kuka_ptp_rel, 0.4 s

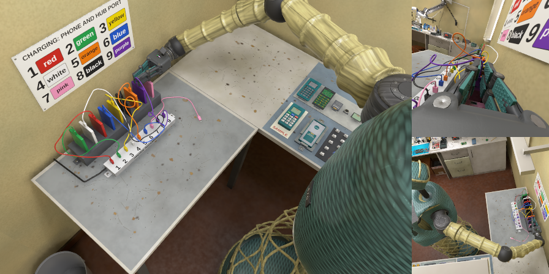R joints 80 53 54 64 32 -70 46, 841 -394 181, 32 95 -3, 95 -32 1, 11. Torso joints 807. Camera 382 350 1117, 11 -52 -84, -94 -32 7

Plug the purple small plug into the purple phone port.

PTP_REL {A1 0.56, A2 0.42, A3 -0.04, A4 0.78, A5 -0.12, A6 0.36, A7 -0.06}
GRIP(1.8)
